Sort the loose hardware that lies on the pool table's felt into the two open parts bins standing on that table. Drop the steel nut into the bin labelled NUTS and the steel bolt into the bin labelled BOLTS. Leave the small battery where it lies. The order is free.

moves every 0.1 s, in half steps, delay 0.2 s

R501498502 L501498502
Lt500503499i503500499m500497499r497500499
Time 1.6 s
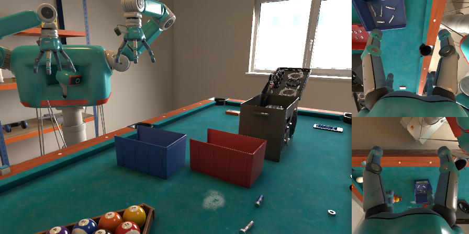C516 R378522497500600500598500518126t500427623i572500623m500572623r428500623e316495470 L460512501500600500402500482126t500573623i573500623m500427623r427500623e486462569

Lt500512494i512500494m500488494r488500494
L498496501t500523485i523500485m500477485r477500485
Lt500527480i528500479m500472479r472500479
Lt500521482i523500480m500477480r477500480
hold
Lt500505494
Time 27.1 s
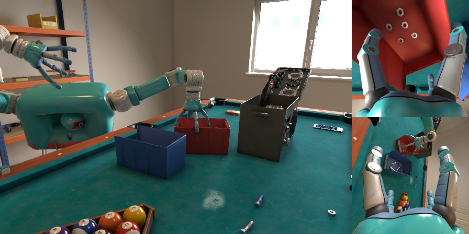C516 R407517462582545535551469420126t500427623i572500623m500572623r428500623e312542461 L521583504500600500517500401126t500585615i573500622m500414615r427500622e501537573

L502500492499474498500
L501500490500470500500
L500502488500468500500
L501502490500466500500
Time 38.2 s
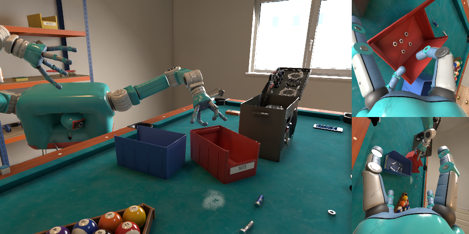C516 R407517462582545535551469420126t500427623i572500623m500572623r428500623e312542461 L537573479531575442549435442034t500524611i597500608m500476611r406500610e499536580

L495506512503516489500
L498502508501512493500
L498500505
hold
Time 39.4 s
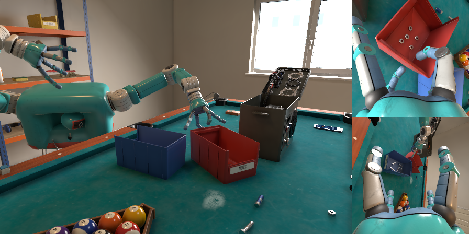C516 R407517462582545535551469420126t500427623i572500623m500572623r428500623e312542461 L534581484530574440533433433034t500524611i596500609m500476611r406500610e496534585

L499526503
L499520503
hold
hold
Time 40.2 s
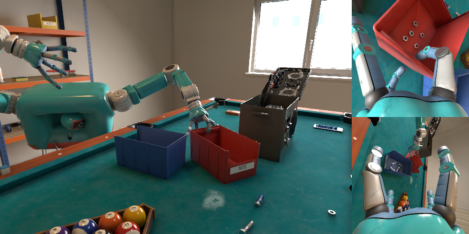C516 R407517462582545535551469420126t500427623i572500623m500572623r428500623e312542461 L534588484530574440533433433034t500524611i596500609m500476611r406500610e497534584

Lt500492500m500508500
Lt500500499m500501499r499500499
Lt500499500m500503500r498500498
Lt500497500m500505500
Lt500496500m500505500
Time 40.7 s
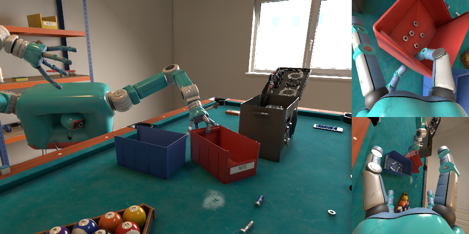C516 R407517462582545535551469420126t500427623i572500623m500572623r428500623e312542461 L534588484530574440533433433027t500521611i596500609m500480611r406500611e497534584

Lt500496500m500505500
Lt500500499m500501499r498500498
Lt500500499m500501499r499500499
Lr498500498
Lm500501500r498500498
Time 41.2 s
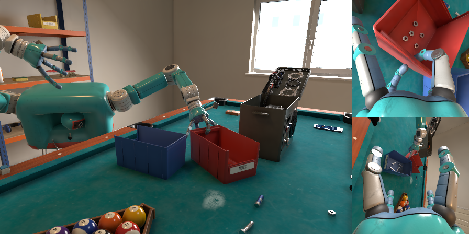C516 R407517462582545535551469420126t500427623i572500623m500572623r428500623e312542461 L534588484530574440533433433017t500517610i596500609m500486611r407500612e497534584

Li499500501r498500498
hold
Lt500500501r498500499
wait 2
Lt500497500i501500499r497500497
Lt500499500r499500499
Li500500499m500501500
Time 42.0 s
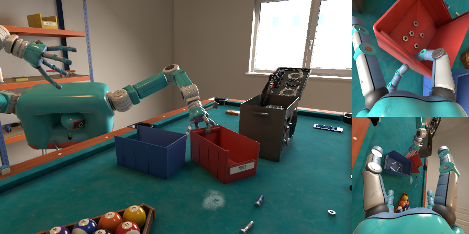C516 R407517462582545535551469420126t500427623i572500623m500572623r428500623e312542461 L534588484530574440533433433016t500515611i595500610m500486611r405500610e497534584

Li501500499m500500501r499500499
Lt500499500i501500499m500501500r500500501
Li501500499r501500501
hold
Lt500499500i503500497r500500499
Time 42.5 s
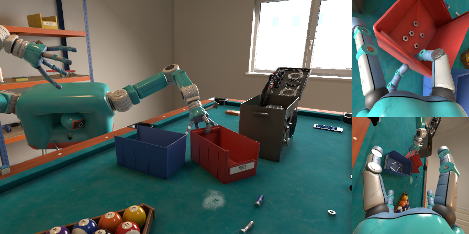C516 R407517462582545535551469420126t500427623i572500623m500572623r428500623e312542461 L534588484530574440533433433015t500515611i594500611m500486611r404500609e497534584

Li503500497r497500497
Lr497500497
hold
Lr497500497e494486494
L501498502e491476491
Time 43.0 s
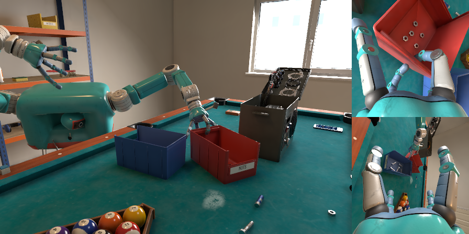C516 R407517462582545535551469420126t500427623i572500623m500572623r428500623e312542461 L534588484530574440533433433014t500514611i593500612m500487611r407500611e497534584

Le490476490
Le490476490
L499498503e489474488
Le489474488
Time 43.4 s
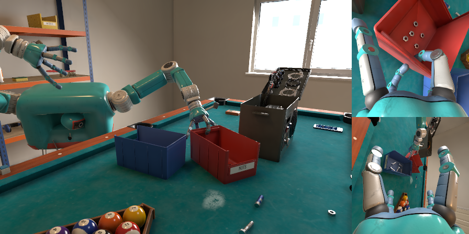C516 R407517462582546535551469420126t500427623i572500623m500572623r428500623e312542461 L534588484530574440533433433014t500514611i593500612m500487611r407500612e495529582

Le488476486
Le487476484
L501498502500498500500e486474483
Le486474483
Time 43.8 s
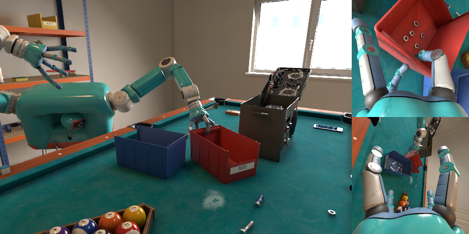C516 R407518462582545535551469420126t500427623i572500623m500572623r428500623e312542461 L534588484530574440533433433014t500514611i593500612m500487611r407500612e492524579

Le484476484
L499496503e483478482
Le486478483
Le486480483
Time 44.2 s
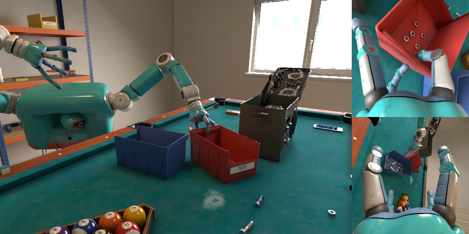C516 R407518462582546535551469420126t500427623i572500623m500572623r428500623e312542461 L534588484531575441533433433014t500514611i593500612m500487611r407500612e489518575

Le488482482
L501498502e489484483
Le490486485
L500498504496500500500
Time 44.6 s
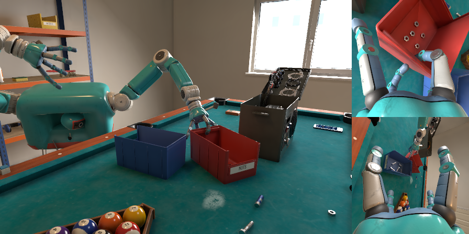C516 R407517462582545535551469420126t500427623i572500623m500572623r428500623e312542461 L534588484531575441533433433014t500514611i593500612m500487611r407500612e486514572

L499500503489500497500
L499500503482500492500
L499498503477500487500
L499500503473500488500
